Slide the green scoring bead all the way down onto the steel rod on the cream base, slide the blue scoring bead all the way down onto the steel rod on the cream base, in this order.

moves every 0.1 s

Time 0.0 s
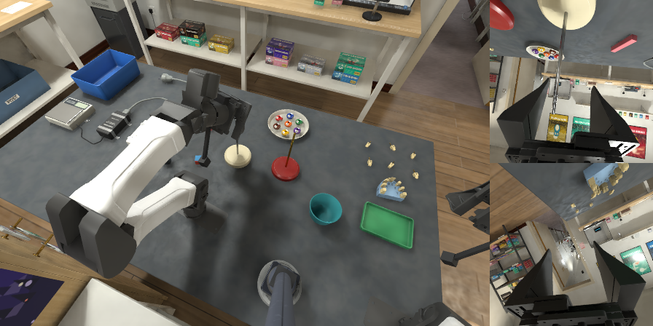C555 R636626308530543585414473544075 L496626371545561565418500557075

hold
L501492500
L503480499
L506466499
L508456498
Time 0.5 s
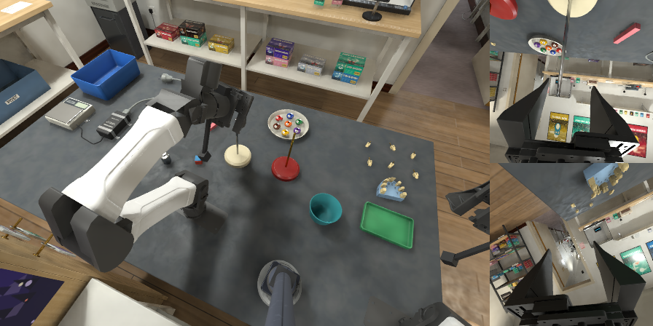C555 R636626308530543585414473544075 L498617371545561565418500557075

L507455497
L506460497
L504472498
hold
hold
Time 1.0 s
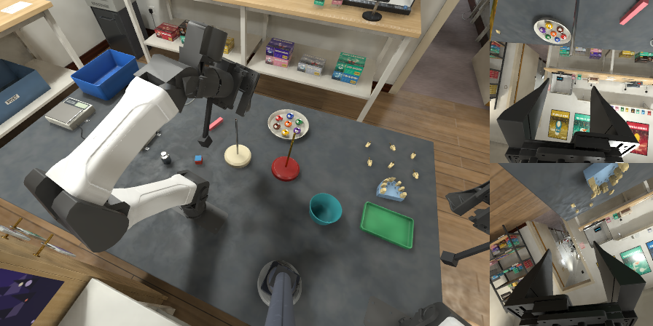C555 R636626308530543585414473544075 L500604370545561565418500557075

hold
L505503503500505503461
L510506506501511507500
L515508508502516510500
L518511510502518511500
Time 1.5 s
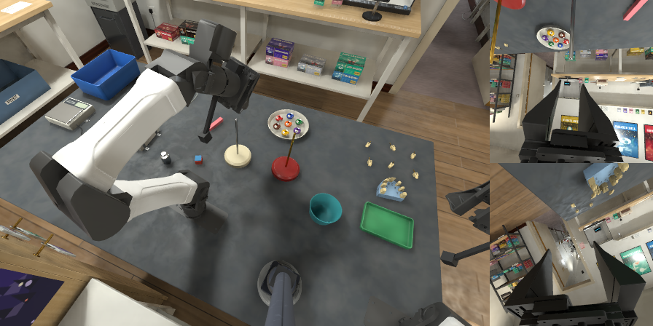C555 R636626308530543585414473544075 L504606372548565559427492568036

L520511511502519511500
L520511512502519511500
L521511512503519512500
L521511512503520512500
L521510512503520511500
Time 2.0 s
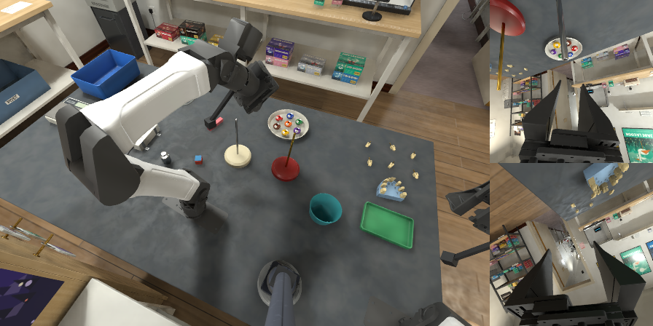C555 R636626308530543585414473544075 L513612377550574545454478586036

L521510512503519511500
L521511513504519511500
L522511513504519511500
L522511513504519511500
L521511513503519512500
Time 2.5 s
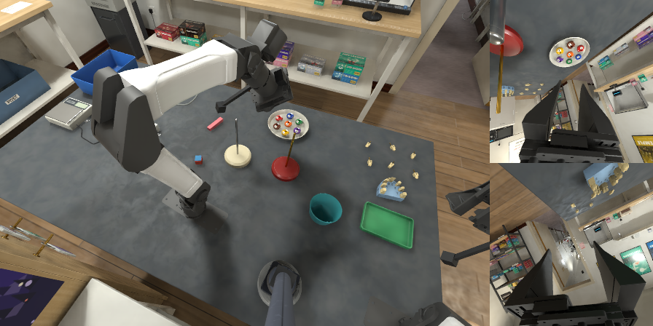C555 R636626308530543585414473544075 L522618382548581534487468594036

L520512512503519512500
L519513511503519512500
L518513511504519512500
L518513511504519513500
L518512512504518513500
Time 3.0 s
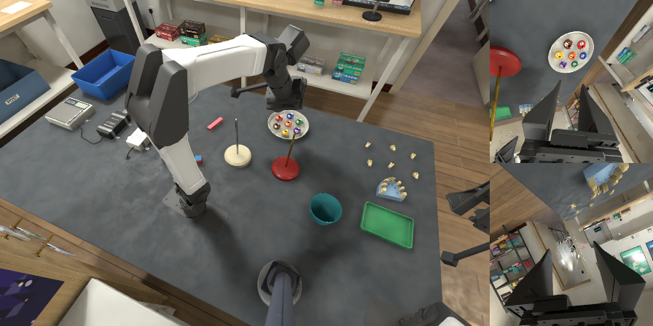C555 R636626308530543585414473544075 L531623388540588526522464591036

L519512512504518513500
L519513512504518512500
L519513512503518513500
L519513512504519513500
L519512512504519513500
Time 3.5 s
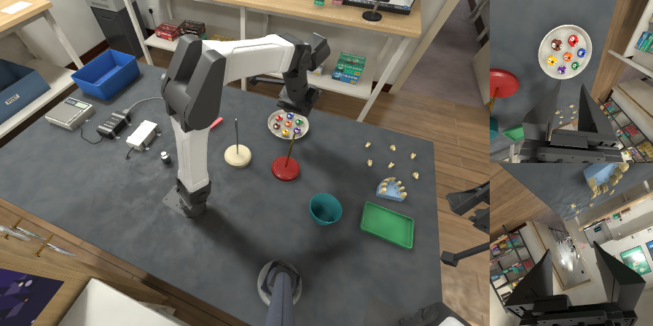C555 R636626308530543585414473544075 L541629393529593521554466577036

L518512513504519513500
L518513513504518513500
L518514513504518513500
L517515512504518513500
L517515512504518513500
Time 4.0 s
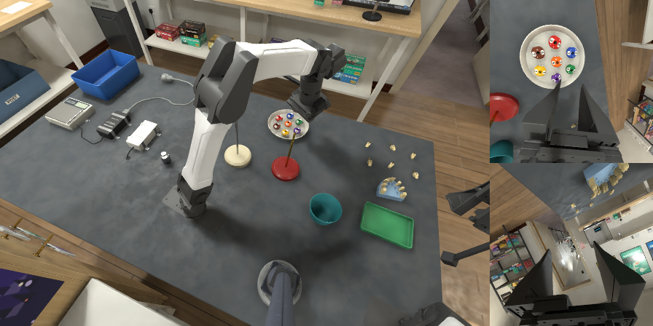C555 R636626308530543585414473544075 L549635399516596521579475555036

L517515512504518513500
L516517511505518513500
L513519510505518513500
L508521507504517512500
L503520504503514510500
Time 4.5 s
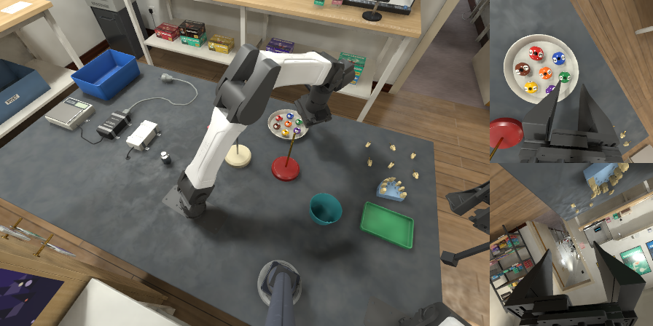C555 R636626308530543585414473544075 L555643404503597525595489530036

L501514502503509507500
L500508501502505504500
hold
hold
hold
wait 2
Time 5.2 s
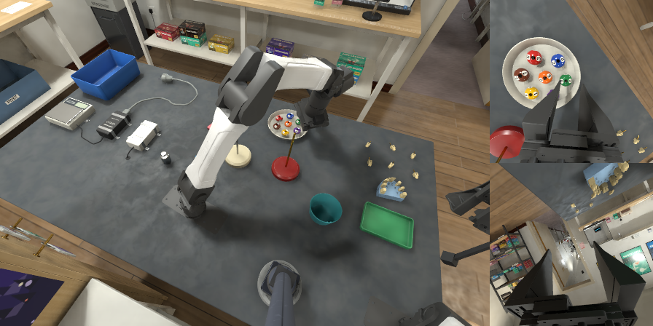C555 R636626308530543585414473544075 L555646404501596527597493524036

L499504501500502500500
L497508500500503500500
L496513500501504500500
L497516501501503500500
L498518501
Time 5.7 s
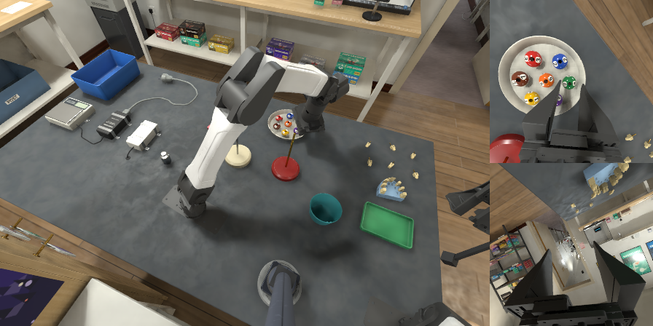C555 R636626308530543585414473544075 L554651404501596527598493521036

L500517500
L500515500500501500500
L500512501
L501508501
L501505500
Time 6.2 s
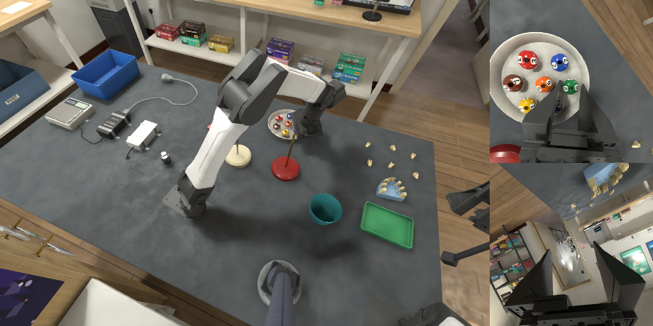C555 R636626308530543585414473544075 L554656404502596527598493520036

L500503500
hold
hold
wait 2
L500502500500500500488
hold
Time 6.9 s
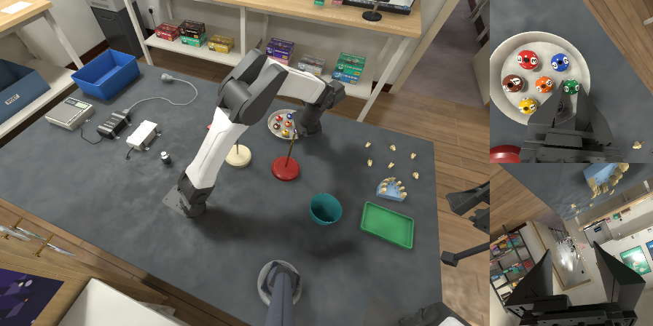C555 R636626308530543585414473544075 L554657404502596527598493520027

hold
L500502501500500500495
hold
L501501500
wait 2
L500491501
L499479500
L495463496
L490453491501500499500
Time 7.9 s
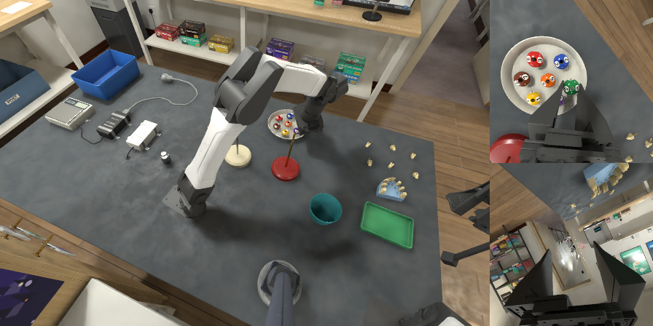C555 R636626308530543585414473544075 L553648403502596527598493520027

L480450484
L472451477502500499500
L465456471
L462460467502499500500
L461462466
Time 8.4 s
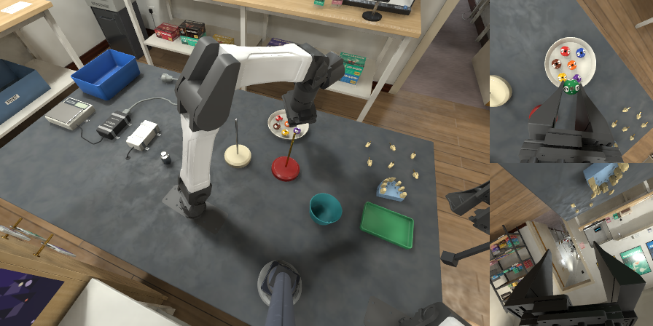C555 R636626308530543585414473544075 L539627391504595529598490519027

L462463465501498500500
L461463465501498500500
L459464465502498500500
L456469464502498500500
L454476463502498500500
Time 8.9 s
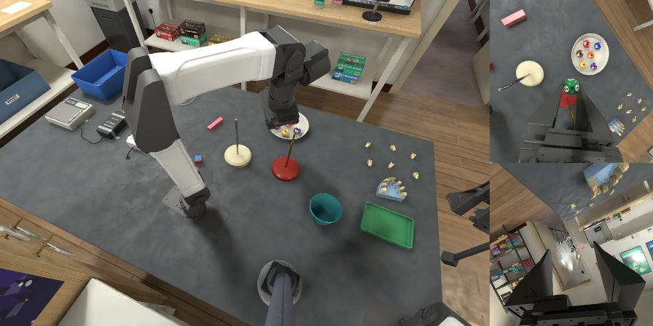C555 R636626308530543585414473544075 L521611375504595532597489521027

L455485463501497500500
L459492465501497500500
L466497472501497500500
L474500480
L483501489501498500500
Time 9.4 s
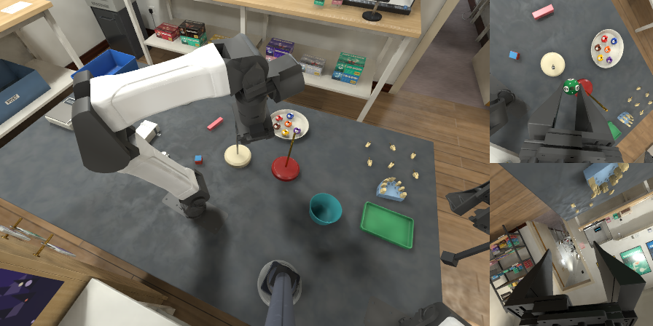C555 R636626308530543585414473544075 L505608362504594533597488523027

L491501496
L495502501
L495503502
L496502502
L498501502
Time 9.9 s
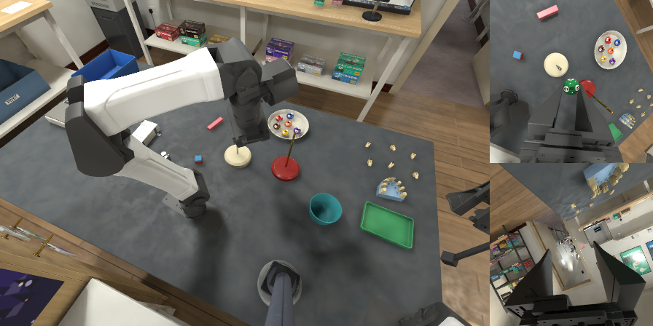C555 R636626308530543585414473544075 L503609362504594533596488525027

hold
hold
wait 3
L495501505
L490501509
L486502511
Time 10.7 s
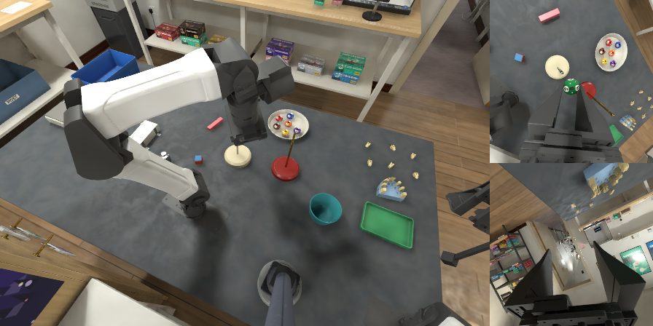C555 R636626308530543585414473544075 L501609363503594533596488525027

L487503511
L491504508
L496504504
L499503502
L500502501
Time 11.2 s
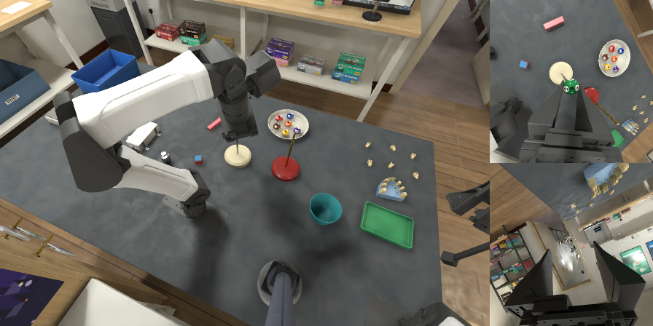C555 R636626308530543585414473544075 L497611366503594534596488525027

hold
hold
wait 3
L502501499
L503501498
hold
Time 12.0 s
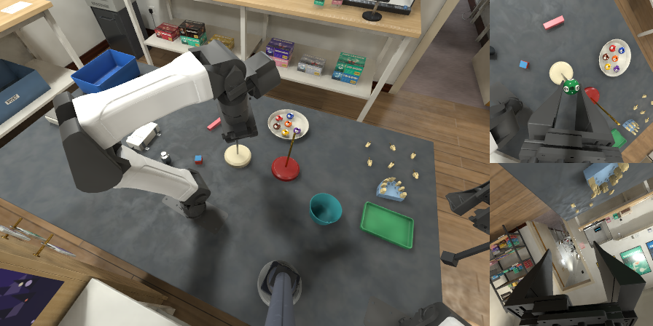C555 R636626308530543585414473544075 L497611366503594533596488524027

hold
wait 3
L501501500
L501502500
L501504500
L501506501
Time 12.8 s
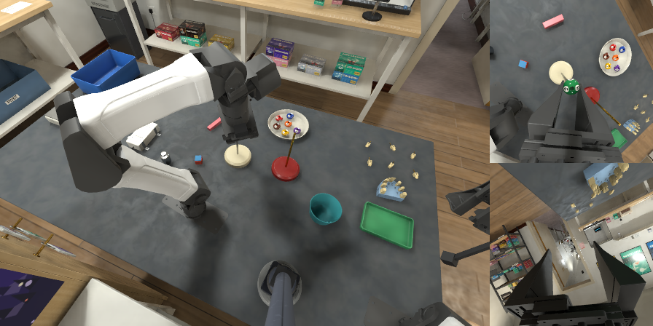C555 R636626308530543585414473544075 L497612366503594533596488524027

L501506500
L501506500
L501505501
L501504501
hold
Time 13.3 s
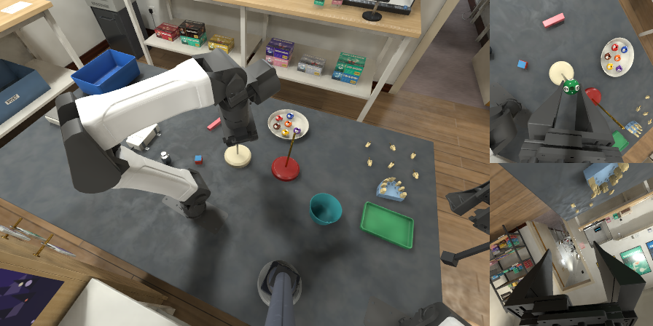C555 R636626308530543585414473544075 L497615366503594533596488524027

hold
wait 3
L502505500
L501511500
L501517500
L501523500
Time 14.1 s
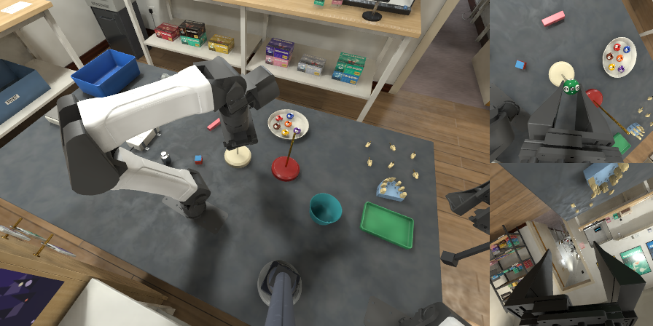C555 R636626308530543585414473544075 L497619366503594534596488524027

L501530500
L502536500
L501541500
L501543500
L502542500
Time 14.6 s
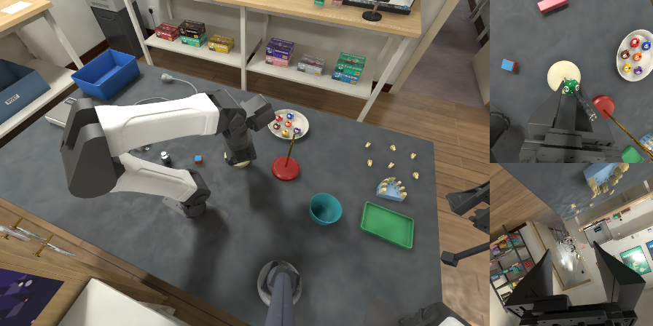C555 R636626308530543585414473544075 L497637366503594533596488525027

L502539500
L502533501
L501527501
L501519501
L501513501
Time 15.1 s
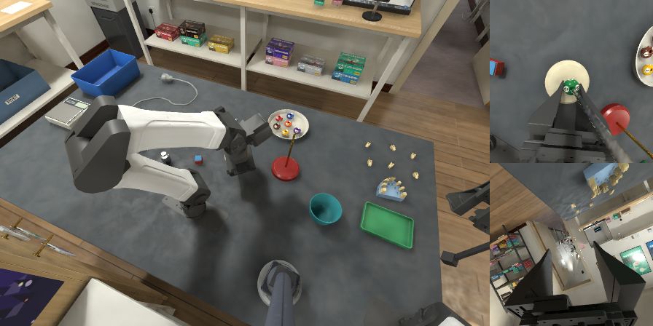C555 R636626308530543585414473544075 L497650366503594533596488525027

L501508500
L501505500
hold
hold
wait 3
L501500501500500500510
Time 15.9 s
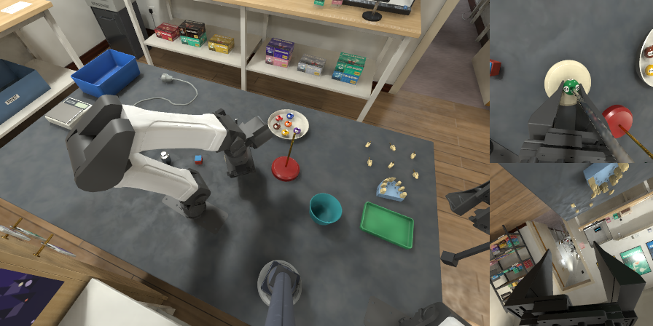C555 R636626308530543585414473544075 L497652366503594533596488524027

L501500501500500500509
hold
hold
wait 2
L501488499
L502476497
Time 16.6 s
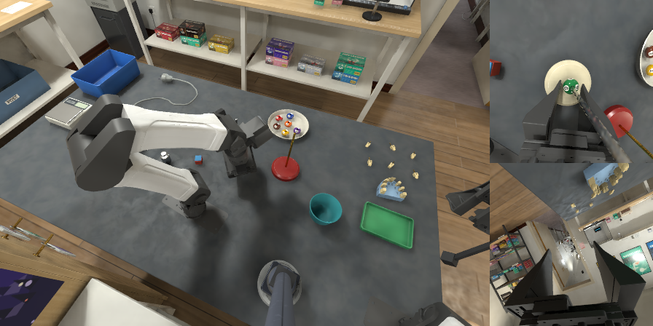C555 R636626308530543585414473544075 L497651366503594533596488524036

L502461497
L501452497
L500443498
L500438499
L501436502
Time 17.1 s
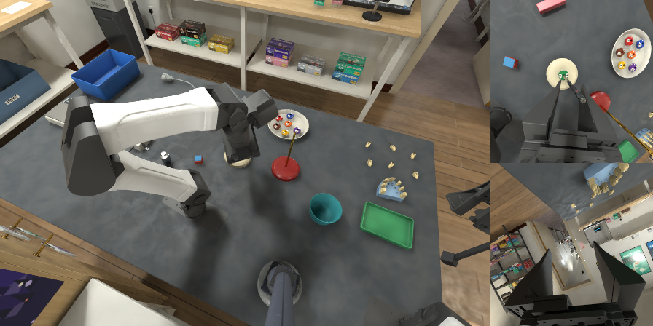C555 R636626308530543585414473544075 L498628365504594533596487524036

L504438506499498501500
L514451518
L526467530498500501500
L536484539
L541495543498502501500
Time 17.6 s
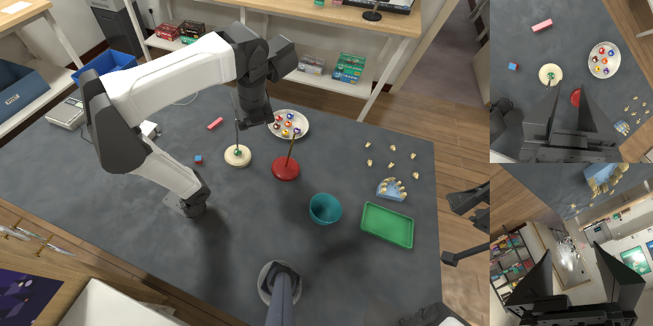C555 R636626308530543585414473544075 L507608375502595532596489525036

L543504544498501501500
L544512543498501500500
L542524540498500500500
L539534536498500500500
L537541534498500500500
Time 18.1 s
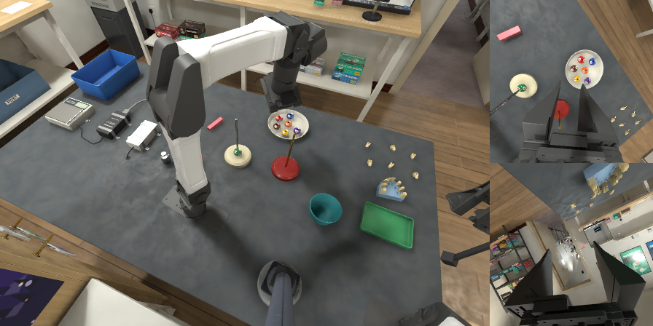C555 R636626308530543585414473544075 L526615393501596529596491526036

L537544533498500500500
L536545532498500500500
L535546531498500500500
L531546528498500500500
L527546523498499500500
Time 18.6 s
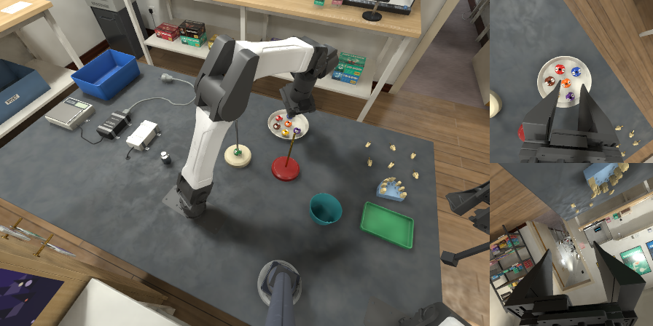C555 R636626308530543585414473544075 L542636408500597526596492528036

L517539515
L507529507499499500500
L502517502
L500510500
hold
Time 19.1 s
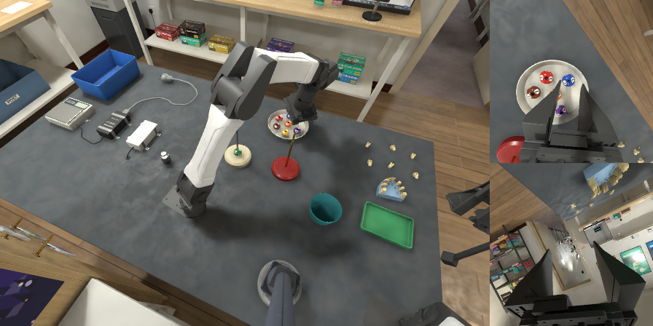C555 R636626308530543585414473544075 L546647411499597525596493529036

hold
hold
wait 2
L501504501
L501507501500500500500
L501511500
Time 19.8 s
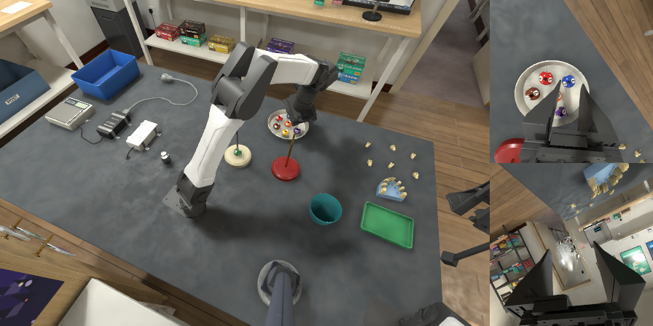C555 R636626308530543585414473544075 L546649411499597524596494529036

L500514500500501499500
L500516501
L500517501
L500513501
L500510500
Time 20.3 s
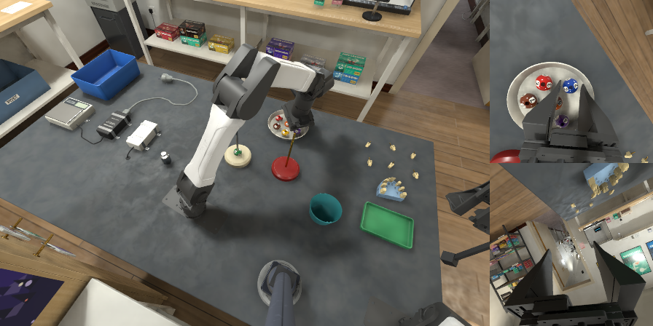C555 R636626308530543585414473544075 L546655412500597525596493528036

L500507500
L500505500
hold
hold
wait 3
L501502500500501500488
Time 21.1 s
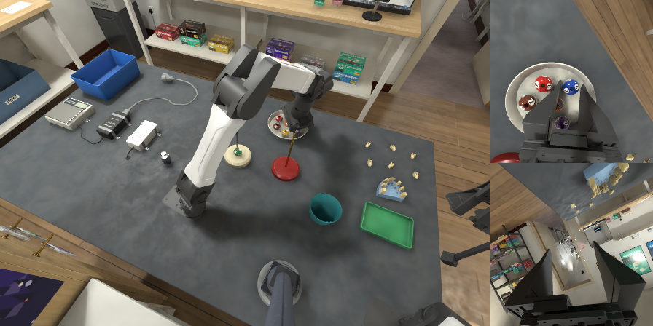C555 R636626308530543585414473544075 L546656412500597525596493528035

hold
hold
hold
L500502500499500500495
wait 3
L500491500
L499479499
L497463495500501500500
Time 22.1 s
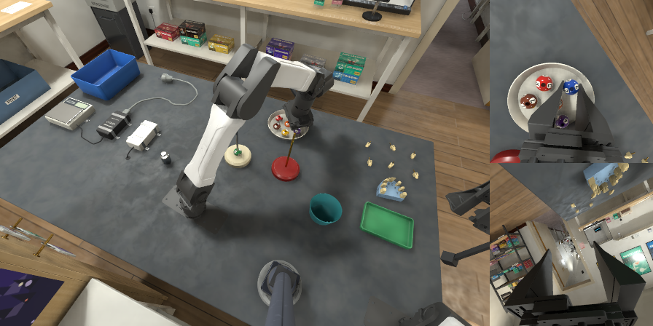C555 R636626308530543585414473544075 L546653412500597524596493528027

L492453489501501500500
L483451480502501500500
L475453471502501500500
L469458465502501500500
L465462463502501500500
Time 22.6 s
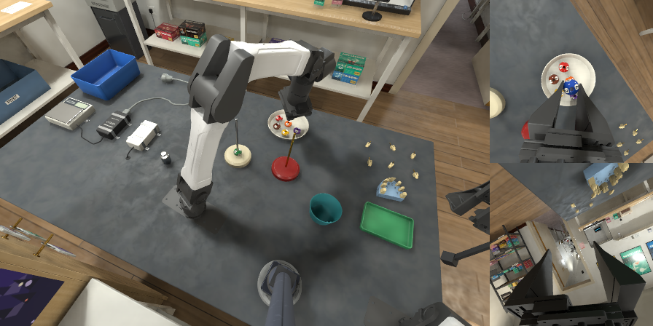C555 R636626308530543585414473544075 L538632402501596527596491526027

L464462462502501500500
L465462463502500500500
L466463462503500500500
L465466460
L463470457502500501500
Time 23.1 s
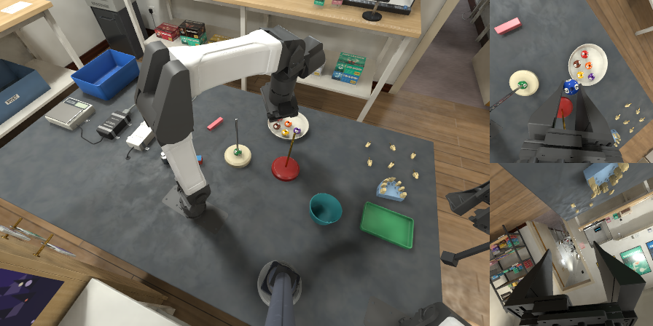C555 R636626308530543585414473544075 L522615384503595530596489524027

L460476456502500501500
L460484457502500500500
L462491459502500500500
L469497467502499500500
L476500476
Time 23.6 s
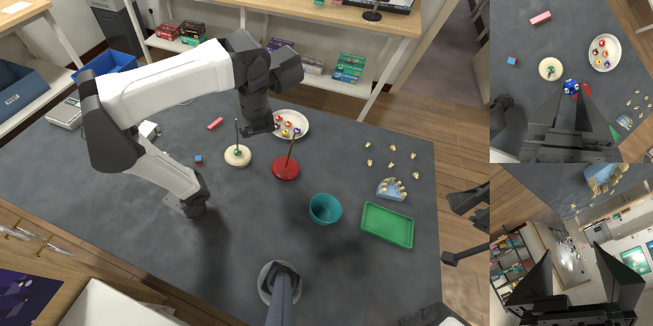C555 R636626308530543585414473544075 L506608366504594533597488523027

L486501486
L492501495501499501500
L495501500
L495502502
L496502502
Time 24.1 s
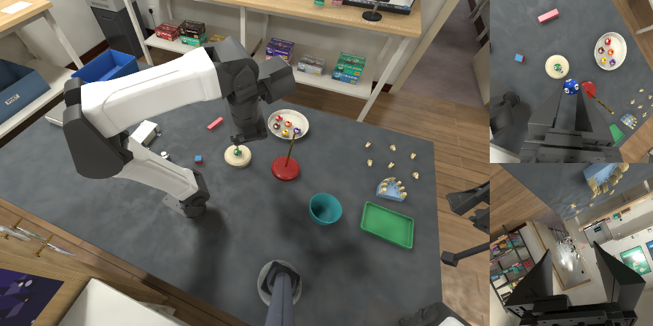C555 R636626308530543585414473544075 L502609362503594534597488523027

L498502503
hold
hold
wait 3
L496500503
L492501506
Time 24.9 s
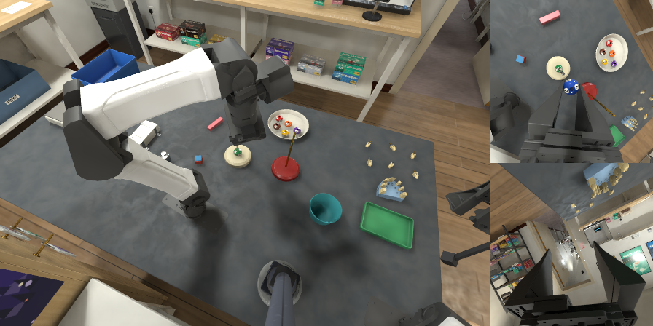C555 R636626308530543585414473544075 L501609363502594534596489524027

L490502508
L491504508
L494504506
L497503504
L500502502
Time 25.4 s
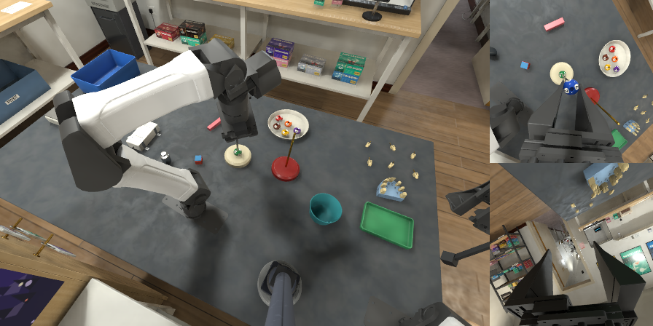C555 R636626308530543585414473544075 L497611366502594534596489524027

L501502500
L501501500
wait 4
L502501500
L503501499
L503501499
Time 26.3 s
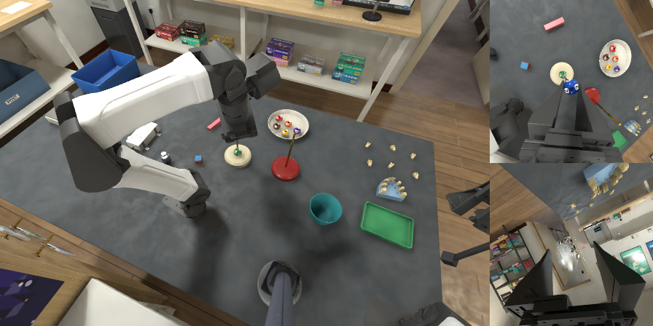C555 R636626308530543585414473544075 L497611366502594534597489523027

L503501499
hold
hold
L501500501
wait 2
L500501502500500499508
L500502502
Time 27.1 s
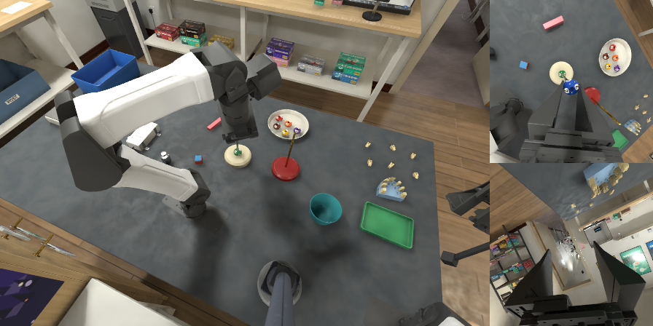C555 R636626308530543585414473544075 L497612366503594534597489523027

L500503501
L501505501
L501506500
L501506500
L501505500
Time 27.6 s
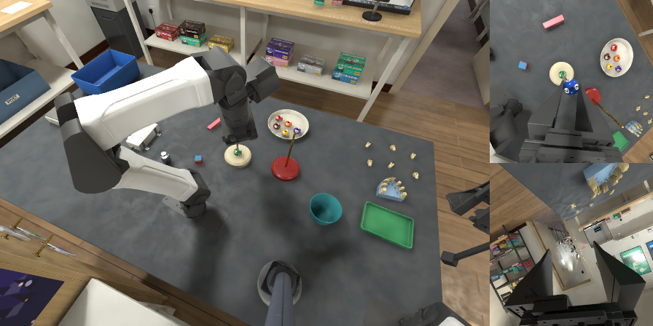C555 R636626308530543585414473544075 L497614366503594534597489524027

L501504501
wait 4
L502500500
hold
hold
L501505501
L500512501
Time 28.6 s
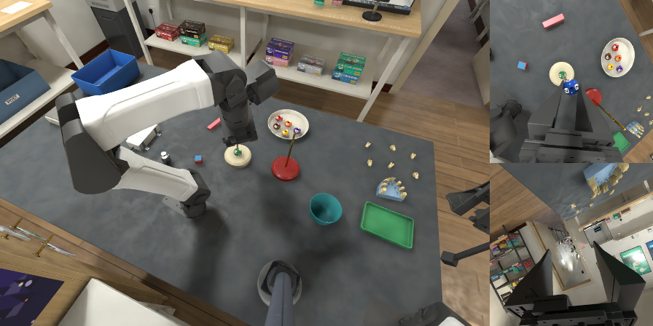C555 R636626308530543585414473544075 L497616366503594534597489524027

L501520501
L501526501
L501534501
L501541500
L501544499
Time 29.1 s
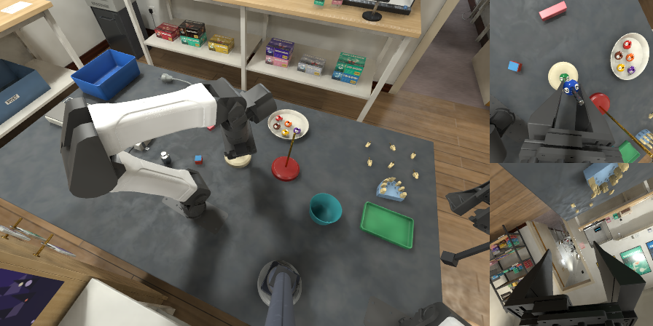C555 R636626308530543585414473544075 L497631366503594534597489524027

L501543499
L500538500
L500532500
L500523501
L500515501
